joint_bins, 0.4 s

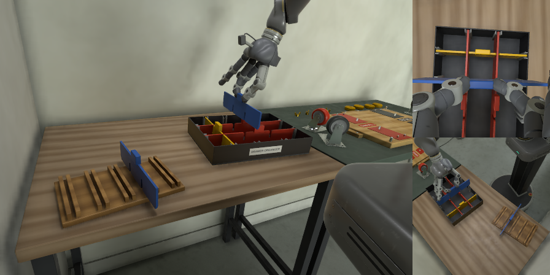R joints -6 40 -5 80 7 78 -46, 683 137 182, -6 38 -92, 98 21 2, 31, tips 0 -28 175, 30 108 170, 0 26 177, -30 97 176. Torso joints 760. Camera -103 379 367, 91 -15 -40, -14 -99 7

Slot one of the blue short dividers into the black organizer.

131 136 128 124 130 125 126 28 128 128 128 128 128 128 128 128 128 128 128 128 128
